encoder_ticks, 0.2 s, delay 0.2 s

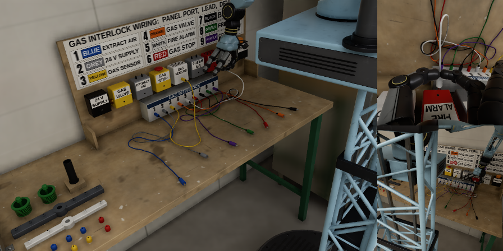R joints 50 74 34 85 -42 36 -92, 720 -289 146, 5 17 -98, -2 99 17, 0, tips 0 -13 157, 30 124 158, 0 9 160, -30 125 156. Torso joints 831. Base. Camera -261 834 757, 65 -55 -53, -69 -72 -9
2618,2887,2438,3018,1569,2462,1000,0,0,-13,157,30,124,158,0,9,160,-30,125,156,831,0,0,2048

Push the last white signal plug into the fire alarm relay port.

2598,2910,2446,2963,1578,2489,989,0,0,-8,154,30,124,158,0,1,155,-30,125,156,831,0,0,2048
